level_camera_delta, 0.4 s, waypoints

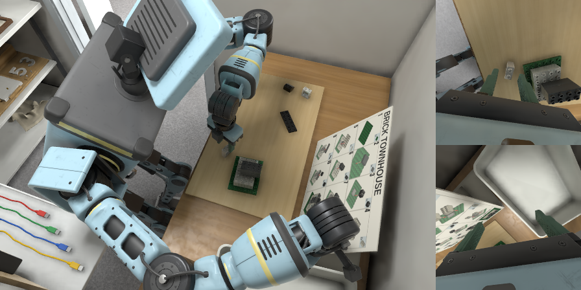R 177 772 183, -1 100 -1, -71 -1 -71, 110. L -13 915 573, 0 100 1, 73 0 -68, 43. Base. Camera 986, -4 85 53, 100 4 0

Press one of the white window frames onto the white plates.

R500500500 L500525499500499500500
